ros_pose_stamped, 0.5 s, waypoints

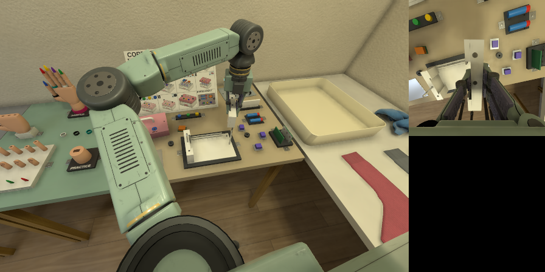R 647 -275 161, 1 0 -100, -39 -92 0, 18. Base. Camera 230 -25 545, 63 -21 -75, -31 -95 0
pose: {position: {x: 0.6473, y: -0.2754, z: 0.1612}, orientation: {x: -0.979, y: 0.201, z: -0.007, w: 0.001}}
gripper: {position: 0.0178}
base: {forward: 0.0000, left: 0.0000, turn_left: 0.000}

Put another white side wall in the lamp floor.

pose: {position: {x: 0.5990, y: -0.2627, z: 0.1531}, orientation: {x: -0.997, y: 0.071, z: -0.002, w: 0.000}}
gripper: {position: 0.0001}
